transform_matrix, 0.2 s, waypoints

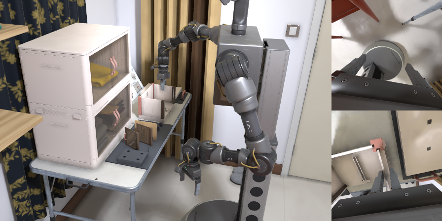R 485 -621 129, 0 0 -100, -14 -99 -1, 18. L 209 210 -10, 0 -1 -100, 65 -76 1, 110. Base. Camera 122 1481 1006, 14 -89 -44, -99 -17 2
right matrix: 0.990 -0.140 0.003 0.485 -0.140 -0.990 0.005 -0.621 0.002 -0.005 -1.000 0.129; gripper: 0.018
left matrix: 0.757 0.653 0.003 0.209 0.653 -0.757 -0.007 0.210 -0.003 0.007 -1.000 -0.010; gripper: 0.110
base: 0.000 0.000 0.000

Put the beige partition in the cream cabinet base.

right matrix: 0.990 -0.140 0.002 0.484 -0.140 -0.990 0.005 -0.617 0.001 -0.005 -1.000 0.160
left matrix: 0.757 0.653 0.003 0.209 0.653 -0.757 -0.008 0.210 -0.003 0.008 -1.000 -0.010
